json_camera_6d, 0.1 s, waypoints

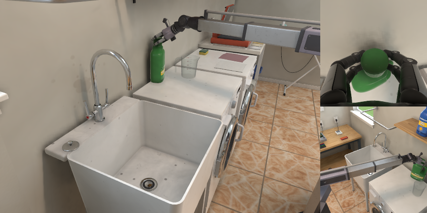R -21 -427 1502, -70 26 67, 55 -41 73, 37, tips 19 -24 145, 18 29 145, -18 35 145, -18 -31 145. Camera 1462, 1 -88 -48
{"arm": {"position": [-0.021, -0.427, 1.502], "rotation": [-0.464, -0.875, -0.138, 0.549, -0.407, 0.730], "gripper": 0.037, "thumb": [0.019, -0.024, 0.145], "index": [0.018, 0.029, 0.145], "middle": [-0.018, 0.035, 0.145], "ring": [-0.018, -0.031, 0.145]}}

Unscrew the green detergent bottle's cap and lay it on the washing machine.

{"arm": {"position": [-0.019, -0.426, 1.506], "rotation": [-0.520, -0.827, -0.214, 0.385, -0.450, 0.806], "gripper": 0.022, "thumb": [0.018, 0.001, 0.135], "index": [0.018, -0.013, 0.126], "middle": [-0.018, -0.010, 0.128], "ring": [-0.018, 0.011, 0.127]}}
